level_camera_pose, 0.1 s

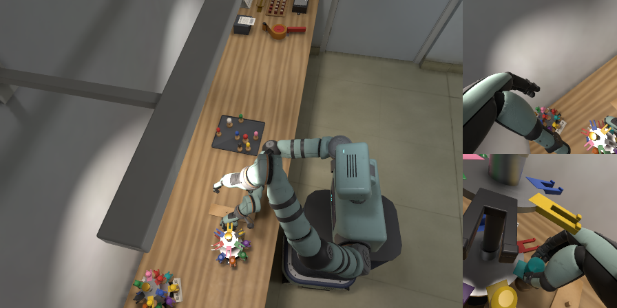R -88 1387 391, -3 95 -32, -100 -1 6, 20, tips 13 22 105, 17 54 106, 3 55 106. L -41 858 364, 0 100 0, 99 0 -11, 81, tips 13 10 103, 18 -89 104, 3 -90 105. Base. Camera 1498, -5 87 49, 100 6 0
R478847348497595468400499506020t500500500i500500500m500500500 L490714341500600500599500489081t500500500i500500500m500500500 B500500500

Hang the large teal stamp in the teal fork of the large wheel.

R480847348492595469402499520006t501513497i500491497m500494498
